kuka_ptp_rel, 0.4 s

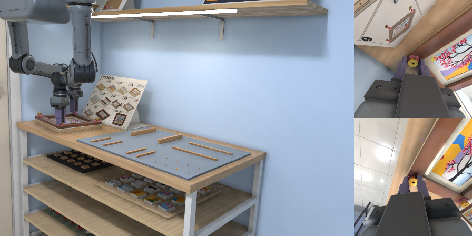R joints 5 -1 -65 82 -45 -84 -14, 182 114 59, 0 0 -100, 84 54 0, 23. L joints 1 3 20 83 -34 -85 -42, 415 353 59, 0 -1 -100, -82 -57 1, 33. Torso joints 620. Base. Camera -679 -1320 402, 76 62 -18, 64 -77 6

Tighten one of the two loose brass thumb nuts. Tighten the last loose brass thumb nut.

R: PTP_REL {A1 -3.05, A2 1.54, A3 -1.58, A4 2.91, A5 21.60, A6 -1.16, A7 23.62}
R: GRIP(0.0)
L: PTP_REL {A1 -1.06, A2 -2.21, A3 -2.29, A4 1.76, A5 21.82, A6 -0.71, A7 25.46}
